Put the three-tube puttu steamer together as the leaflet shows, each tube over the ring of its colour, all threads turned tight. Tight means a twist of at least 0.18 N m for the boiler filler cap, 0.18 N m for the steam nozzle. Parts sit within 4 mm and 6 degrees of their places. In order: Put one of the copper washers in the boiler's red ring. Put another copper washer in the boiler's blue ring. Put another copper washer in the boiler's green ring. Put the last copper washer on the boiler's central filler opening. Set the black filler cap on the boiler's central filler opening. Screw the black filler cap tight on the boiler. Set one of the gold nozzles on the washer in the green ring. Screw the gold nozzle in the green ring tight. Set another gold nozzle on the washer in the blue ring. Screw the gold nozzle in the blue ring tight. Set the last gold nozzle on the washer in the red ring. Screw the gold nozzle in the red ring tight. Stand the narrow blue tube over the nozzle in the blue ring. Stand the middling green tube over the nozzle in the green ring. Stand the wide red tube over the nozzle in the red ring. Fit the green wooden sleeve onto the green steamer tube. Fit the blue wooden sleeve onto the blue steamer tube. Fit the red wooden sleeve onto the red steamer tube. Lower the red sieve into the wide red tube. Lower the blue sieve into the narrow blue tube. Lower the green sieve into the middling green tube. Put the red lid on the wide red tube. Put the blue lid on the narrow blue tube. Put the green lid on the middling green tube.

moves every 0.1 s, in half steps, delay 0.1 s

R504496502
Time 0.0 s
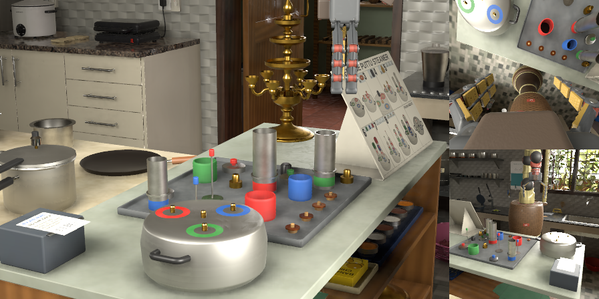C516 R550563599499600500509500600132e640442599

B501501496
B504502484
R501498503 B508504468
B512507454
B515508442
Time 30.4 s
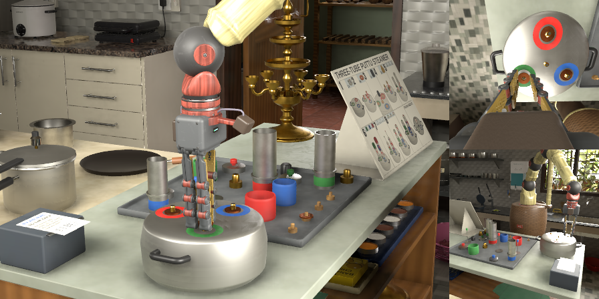C516 R485609552500600500544500590027e570480575

R504506502
R504504502
hold
hold
hold
R503496499502500501512
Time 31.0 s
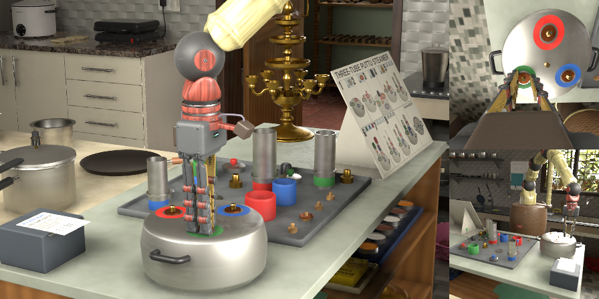C516 R486611552500600500544500590027e569481575

hold
hold
hold
R504496502
hold
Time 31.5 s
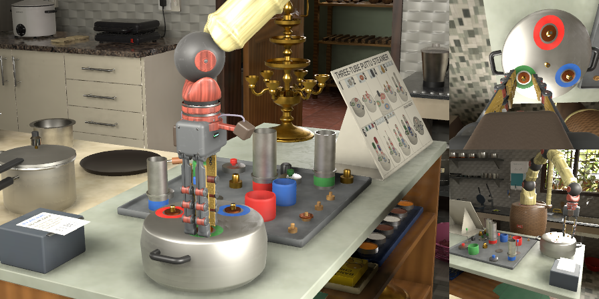C516 R485611552500600500544500590039e569481575

hold
hold
R502478501500500500505
R505462504
R519454526
R541462551
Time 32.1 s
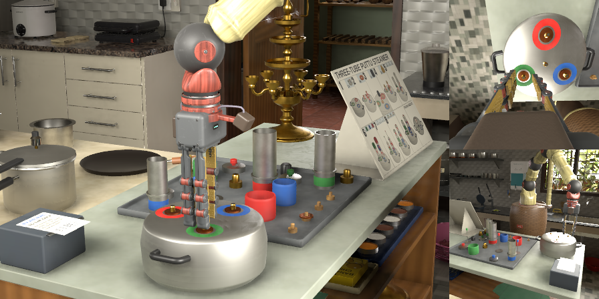C516 R486606553500600500544500590039e570479575

R554472572
R560486583
R563498586
R562504584
R562506584
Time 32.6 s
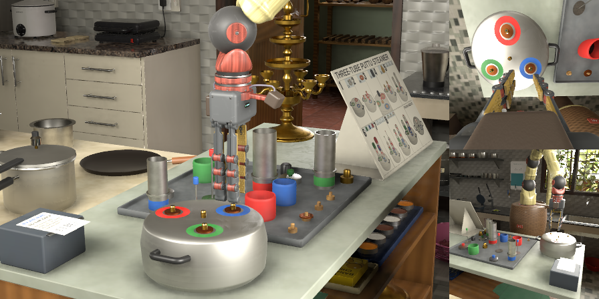C516 R500603573499600500544500590044e580468585

R564506584
R563508586
R563510586
R562512584500500500500
R562514584
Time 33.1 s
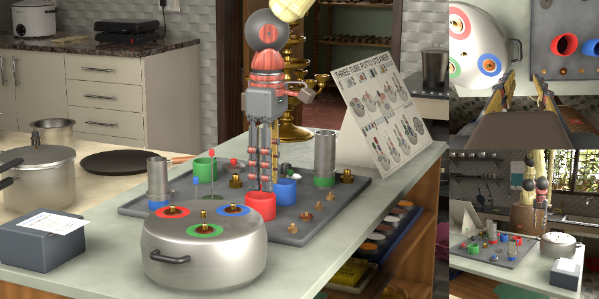C516 R516606596499600500544500590044e589462596

R562518584
R562522584
R559528580
R557536575
R546544559
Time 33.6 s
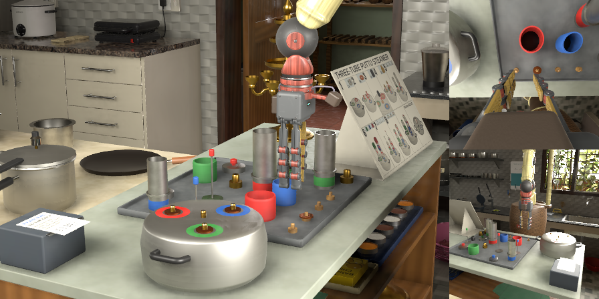C516 R532613618499600499544501590044e594461607

R532548542
R517542521
R508530508
R504514502
R504506502
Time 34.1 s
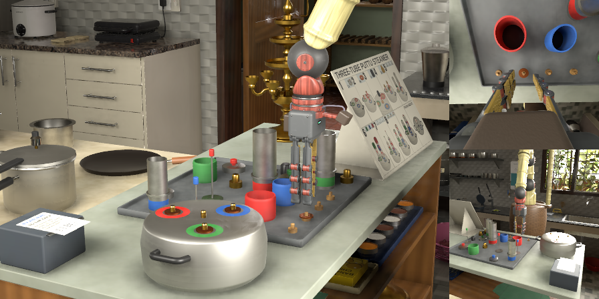C516 R537624626500600500544500590044e591466613

R502500501500500500500
hold
hold
hold
hold
R503514499
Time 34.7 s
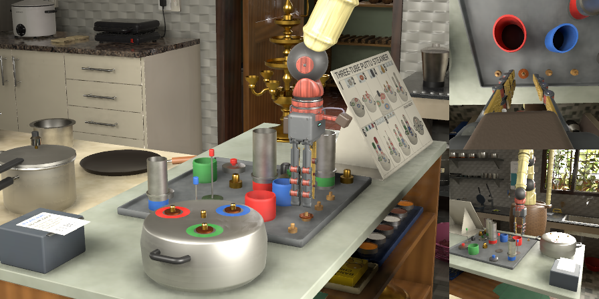C516 R537625626500600500544500590044e590467613

R503532499
R503540499
R502532501
R504516502
hold
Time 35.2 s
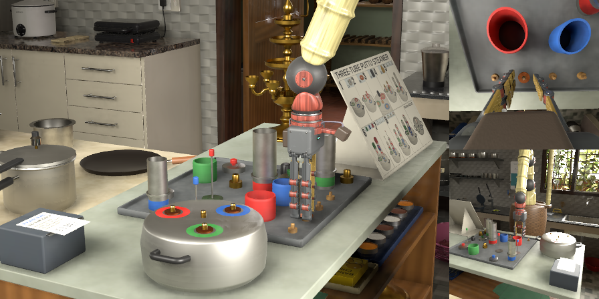C516 R537632626500600500544500590044e585472614

hold
R503496499500500500475
hold
hold
hold
